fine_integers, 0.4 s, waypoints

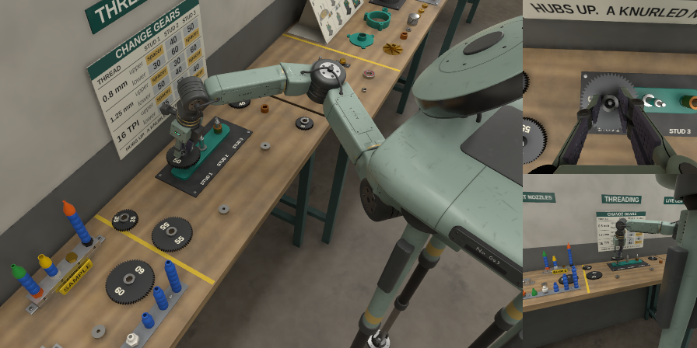R 793 216 99, 30 9 -95, 31 -95 0, 29. Base. Camera -24 648 1015, 48 -44 -76, -68 -73 0
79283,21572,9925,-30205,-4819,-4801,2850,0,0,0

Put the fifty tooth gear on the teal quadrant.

79203,21644,6593,-30207,-4828,-4807,1756,-62,39,0
